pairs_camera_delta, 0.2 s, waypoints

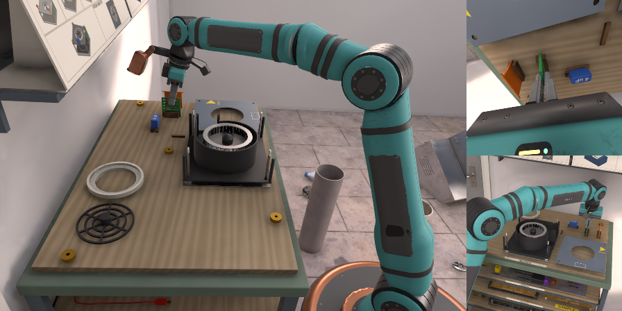R -199 -179 1105, -28 80 53, 4 56 -83, 4. Camera 560, 7 -83 -56

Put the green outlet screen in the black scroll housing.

position x=+5 y=-17 z=-13 rotation rx=+0.3 ry=+0.5 rz=-0.6 grip=-4
